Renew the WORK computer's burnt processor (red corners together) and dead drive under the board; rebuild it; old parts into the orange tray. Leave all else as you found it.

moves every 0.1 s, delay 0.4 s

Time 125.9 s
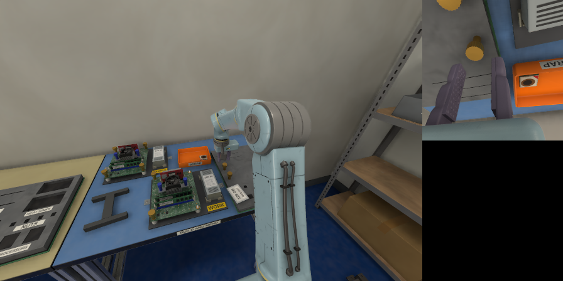C532 R506612385499600501402499480032e527532312

R462495492500544500500e483503499
R463497493500543500500
R464498493500543500500
R463499493500544500500
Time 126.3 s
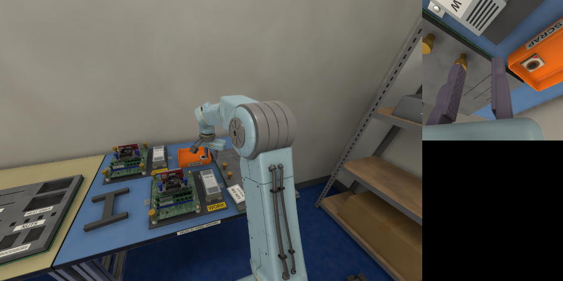C532 R490605382499600500409499542032e519532309

R464500493500544501500
R463502492500544501500
R462503492500545500500
R461504493500545500500
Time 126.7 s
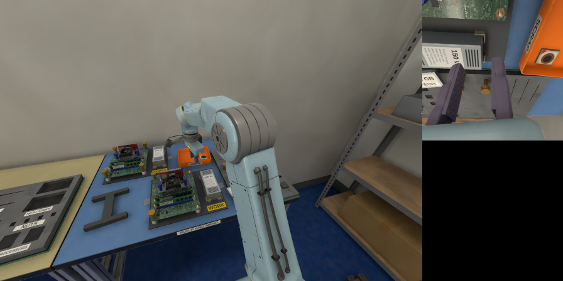C532 R474604379500600500455500589032e510533308

R461506493500546500500
R462510492500545500500
R463515492500544500500
R471517494500535501500
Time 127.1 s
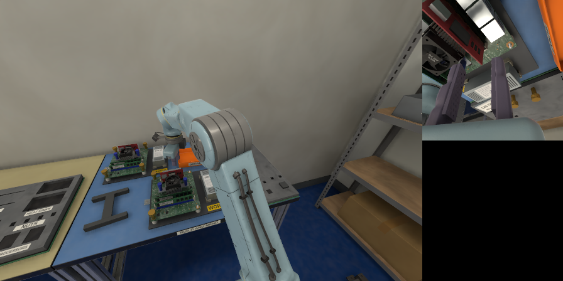C532 R457604375500600500521500598032e499536308

R483517497501521501500
R493512499500509500500
R498506500500503500500
R500501500
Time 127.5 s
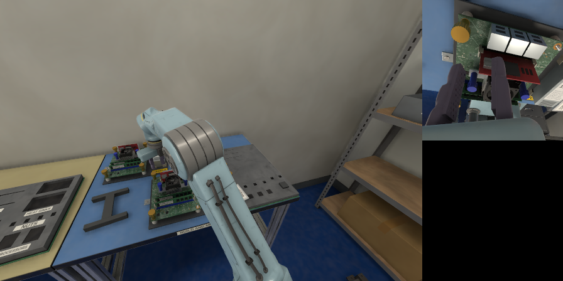C532 R441608372500600499578501563032e486542307

hold
hold
R500504500
R501509500
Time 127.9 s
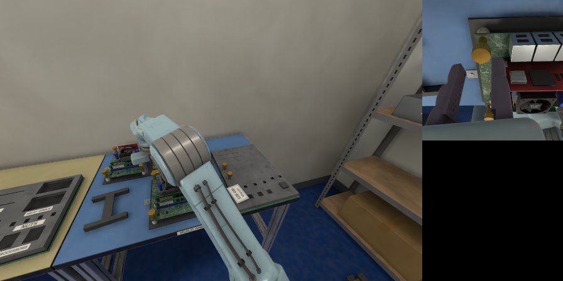C532 R436614371499600499589501546032e482545307

R500512500
R500513500
R499511499
R497507498
